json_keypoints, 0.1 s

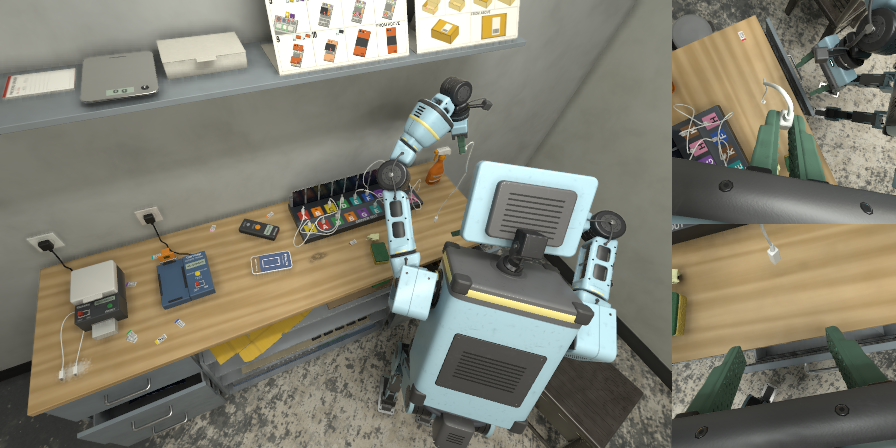R 423 56 1011, 38 33 -87, 64 -77 -1, 77. L 501 174 1331, -1 -42 -91, -100 0 1, 10. Base. Camera -493 410 2036, 61 10 -78, 25 -97 6
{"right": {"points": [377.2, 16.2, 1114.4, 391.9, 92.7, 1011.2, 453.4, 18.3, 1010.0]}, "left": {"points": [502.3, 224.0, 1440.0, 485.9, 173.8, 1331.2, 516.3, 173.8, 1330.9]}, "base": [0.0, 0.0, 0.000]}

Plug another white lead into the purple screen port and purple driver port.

{"right": {"points": [377.0, 16.2, 1114.4, 391.8, 92.7, 1011.2, 453.3, 18.3, 1010.0]}, "left": {"points": [502.4, 224.3, 1440.0, 490.9, 173.9, 1331.2, 511.4, 173.9, 1331.0]}, "base": [0.0, 0.1, 0.000]}
